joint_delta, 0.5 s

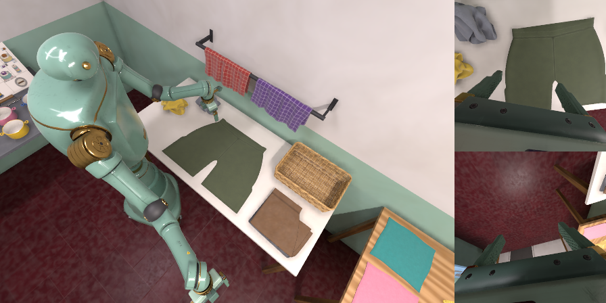R joints 34 29 58 70 136 103 141, 346 -745 304, 22 -36 -91, 86 51 1, 110. L joints 35 2 -23 85 60 -139 92, 510 144 282, 17 7 -98, 29 -96 -2, 110. Torso joints 529. Base. Camera 346 -706 1288, 16 49 -86, 97 -23 6

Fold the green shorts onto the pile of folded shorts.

R501501498502498505498500 L563570522457477564481500 T498 B500500500
